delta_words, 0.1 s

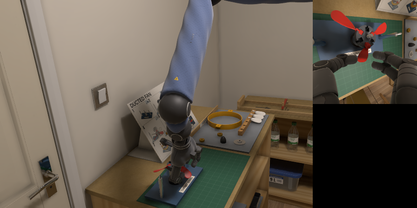R 51 624 944, 7 88 47, 61 -41 68, 36, tips 0 -30 158, 15 29 160, -15 29 160. Base. Camera 705, -3 35 94, 100 10 0

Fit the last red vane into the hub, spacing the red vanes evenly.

R left 1 down 5 tipaway 4 ccw 3 tipleft 9 open 1t500500500i500500500m500500500 B500500500
